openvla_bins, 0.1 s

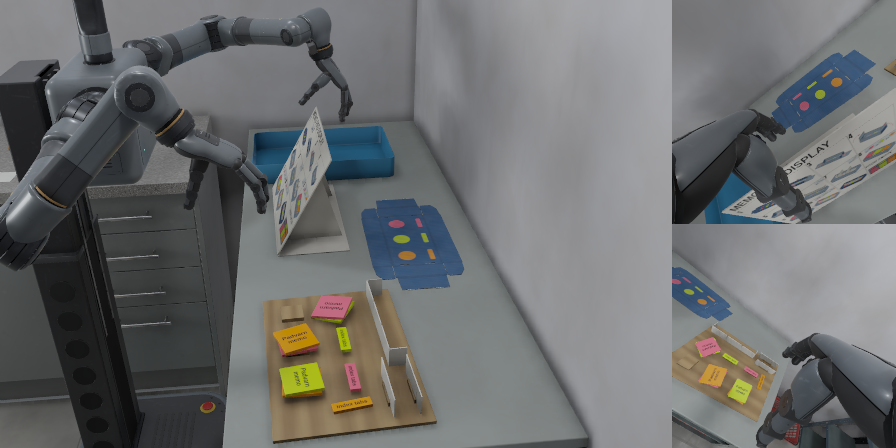R -183 -39 1112, 3 88 47, 100 -6 6, 96, tips 17 -13 122, 29 106 123, 6 107 125, -18 107 121. L -34 -312 1809, -39 83 40, -91 -30 -27, 96, tips 17 12 122, 29 -105 124, 6 -106 125, -18 -106 121. Base. Camera 909, -3 -88 -47

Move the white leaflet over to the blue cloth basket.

128 128 128 128 128 128 255 128 128 128 128 128 128 128 128 128 128 128 128 126 136 132 128 127 130 209 128 124 128 128 132 128 128 131 128 128 131 128 128 128 128
